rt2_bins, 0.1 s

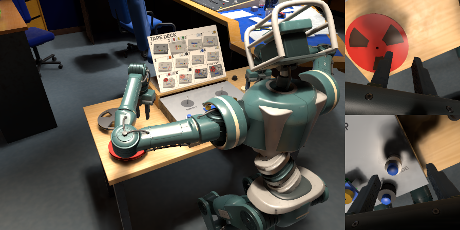R 337 -186 143, 0 0 -100, -26 -97 0, 74. L 350 399 178, 0 0 -100, -65 -76 0, 32. Base. Camera -533 657 838, 74 -33 -59, -42 -91 -2

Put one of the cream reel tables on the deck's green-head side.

0 139 114 126 128 128 128 83 128 128 128 128 128 128 181 128 128 128
